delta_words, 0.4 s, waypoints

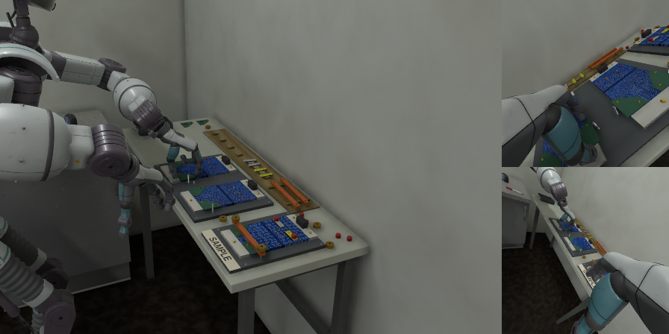R -242 629 1054, 0 100 0, 49 0 87, 119, tips 21 -14 152, 30 130 154, 6 130 155. L -216 794 1647, 4 100 -3, -95 3 -31, 38, tips 21 -18 153, 21 -99 154, 8 -54 91. Base. Camera 824, 1 42 91, 100 -2 0

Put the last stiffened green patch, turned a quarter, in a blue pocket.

R right 0t500500500i500500500m500500500 L right 3 up 18 near 1 tipaway 0 open 3t500502500i500499500m500500501 B500500500
